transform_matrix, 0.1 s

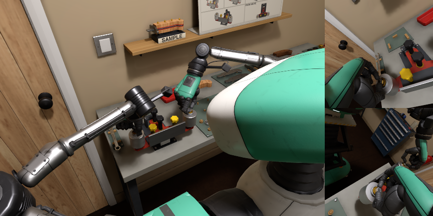R 475 -86 135, 1 0 -100, -44 90 0, 2, tips 17 34 106, 19 58 108, 6 44 63, -10 41 57, -22 41 52. L 475 137 135, 0 -2 -100, -98 -18 0, 1, tips 17 -35 106, 18 -59 107, 7 -44 67, -10 -42 60, -22 -40 55. Base. Camera -24 263 627, 71 -34 -62, -46 -88 -5
right matrix: -0.899 -0.438 0.009 0.475 -0.438 0.899 0.003 -0.086 -0.010 -0.001 -1.000 0.135; gripper: 0.002; thumb: 0.017 0.034 0.106; index: 0.019 0.058 0.108; middle: 0.006 0.044 0.063; ring: -0.010 0.041 0.057; little: -0.022 0.041 0.052
left matrix: 0.184 -0.983 0.001 0.475 -0.983 -0.184 -0.018 0.137 0.018 0.002 -1.000 0.135; gripper: 0.001; thumb: 0.017 -0.035 0.106; index: 0.018 -0.059 0.107; middle: 0.007 -0.044 0.067; ring: -0.010 -0.042 0.060; little: -0.022 -0.040 0.055
base: 0.000 0.000 0.000

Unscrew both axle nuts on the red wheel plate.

right matrix: -0.748 -0.663 0.007 0.474 -0.663 0.748 0.005 -0.085 -0.009 -0.001 -1.000 0.134; gripper: 0.000; thumb: 0.018 0.039 0.104; index: 0.020 0.053 0.106; ring: -0.010 0.041 0.056; little: -0.021 0.040 0.052
left matrix: 0.462 -0.887 0.001 0.475 -0.887 -0.462 -0.007 0.136 0.006 0.002 -1.000 0.135; gripper: 0.000; thumb: 0.017 -0.038 0.105; index: 0.019 -0.056 0.106; little: -0.021 -0.040 0.055
